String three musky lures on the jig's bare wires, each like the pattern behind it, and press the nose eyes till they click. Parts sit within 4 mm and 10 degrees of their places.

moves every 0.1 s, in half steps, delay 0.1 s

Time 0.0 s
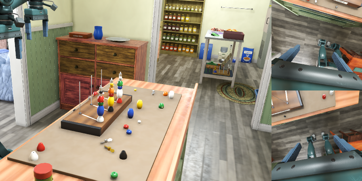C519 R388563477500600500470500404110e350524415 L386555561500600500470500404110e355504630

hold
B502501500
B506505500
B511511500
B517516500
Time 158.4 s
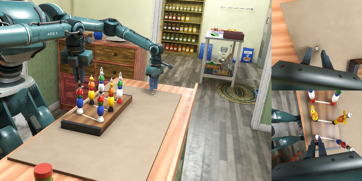C519 R448585500506597525598500478011e398535427 L529620589499600501439500421030e466543624

R500510500
R500510500
R500514500
R499518498
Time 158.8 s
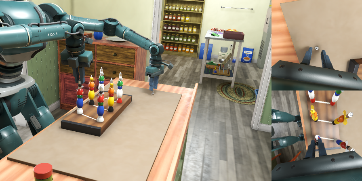C519 R448585500506597525598500478011e398535427 L528620589499600501439501421030e466543624

R498522499
R498526501
R500530500
R499534498
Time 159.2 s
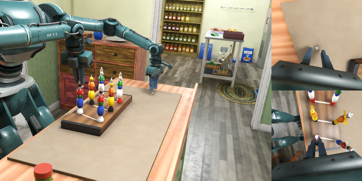C519 R448585500507597525598499478011e398535427 L528620590499600501439501421030e466543624

R499502498
hold
hold
hold
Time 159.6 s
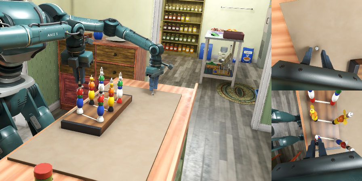C519 R448585500506597525598500478011e399536427 L529620589499600501439500421030e466543624

hold
hold
R498502501500500500519 L500510500
L500518500
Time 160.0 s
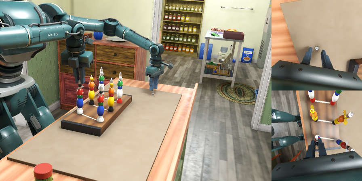C519 R448585500506597525598500478011e399536428 L529620589499600501439501421030e466543624

L501524498
L501524498
L500524500
L501518502
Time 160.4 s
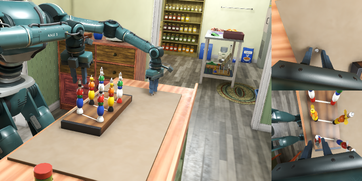C519 R448586500506597525598500478030e399536427 L529625589499600501438500421030e466545622

L500512500
L499508498
hold
hold
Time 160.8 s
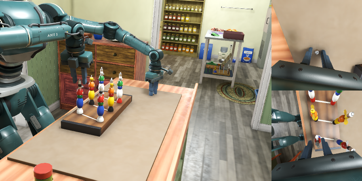C519 R448586500506597525598500478030e399536427 L529628589499600501439500421030e466547622

L500500500500500500470
hold
hold
hold
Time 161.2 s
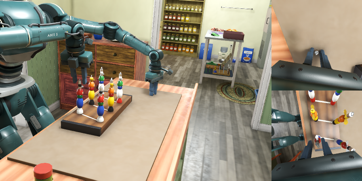C519 R448586500506597525598500478030e399536427 L529628589499600501439500421018e466547621

hold
hold
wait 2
R500484487 L494482495
R500468473 L484464488
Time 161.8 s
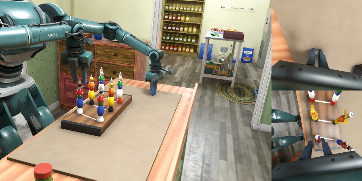C519 R448586500506597525598500478030e399536427 L529628589499600501439500421011e466547621

R498458444 L465450473
R495458416500502500500 L445444458500502500500e490456536
R495468401500504500500 L434442449500506500500e494456529
R494480397500506500500 L432448448501510502500e493464519
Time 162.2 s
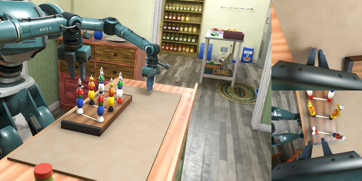C519 R448577488506597525597500477030e390533423 L521618584500600501438501422011e465540628

R493488395500506500500 L431452446499514502500e497470509
R492496394500506500500 L429456445499516502500e496474507
R492498394 L429456445501518502500e498476501
R491496396498504501500 L432452443500520500500e501476491
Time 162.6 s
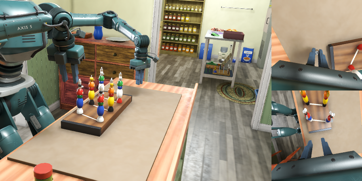C519 R446574465507597525596500473030e376533418 L506607572500600501431501428011e464533631

R491496409498504501500 L432454443500520500500e502476487
R491494423 L434454441500520500500e504476480
R494494445500502500500 L436452440501520502500e506472471
R496496466 L436452440501520502500e506472467
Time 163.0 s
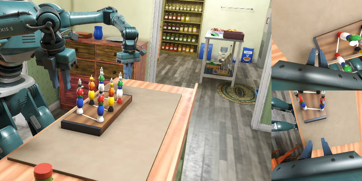C519 R444573445508597524596500471030e368534416 L491596560501600501421501439011e464527628

R497498484 L437452438501520502500e507474460
L440454435498520501500e507474454
R500500500 L438460435500516500500e506474450
L434464435500514500500e504474444
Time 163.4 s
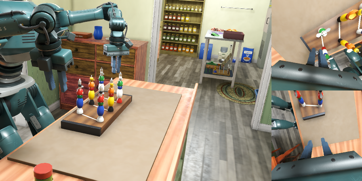C519 R443573440508597525595500470030e366534416 L478586546500600501412501452011e465521619

L429472434500510500500
L430480436500506500500
L437494444
L448504453
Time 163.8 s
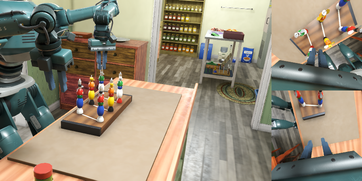C519 R443573440508597524595500470030e366534416 L463580532501600502409502459011e466517606

L466514471499500502500
L483518486
L494514495
L499506498
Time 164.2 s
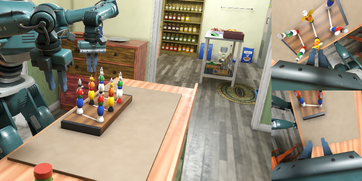C519 R443573440508597524596500470030e366534416 L454582525500600501409501459011e466517598

hold
hold
hold
L502504499
L502508499
